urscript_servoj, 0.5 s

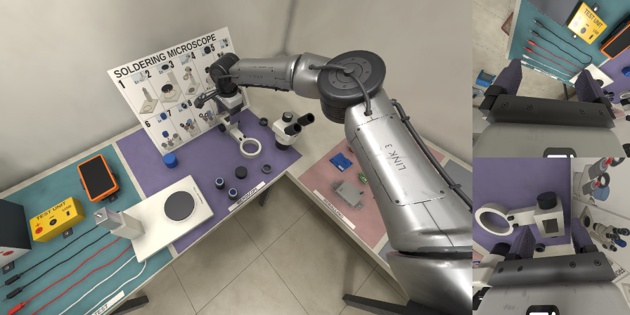R joints 101 20 -123 58 -65 72 -74, 681 -207 83, 0 0 -100, 97 25 0, 64. L joints 104 73 -86 101 97 -106 63, 460 459 254, 0 0 -100, 56 -83 0, 94. Torso joints 223. Base. Camera 222 -28 575, 48 -22 -85, -42 -91 0
servoj([1.7542, 0.3539, -2.1527, 1.0089, -1.1318, 1.2483, -1.2885]) # right
rq_move(81) # right
servoj([1.8124, 1.2802, -1.5041, 1.7687, 1.7011, -1.8501, 1.1058]) # left
rq_move(0) # left
set_torso([0.223])
set_base([0.000, 0.000, 0.0000])

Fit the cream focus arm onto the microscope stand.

servoj([1.7376, 0.3530, -2.1558, 1.0104, -1.1422, 1.2287, -1.2831]) # right
